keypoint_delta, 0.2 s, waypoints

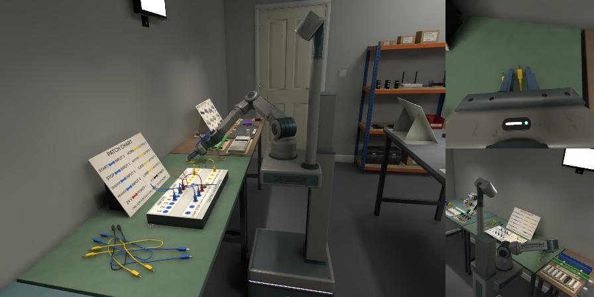R -245 612 1633, -81 59 -9, -11 0 99, 24. Base. Camera 639, -1 32 95, 100 5 0

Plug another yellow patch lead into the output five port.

R500506502501500496499500496 B500500499
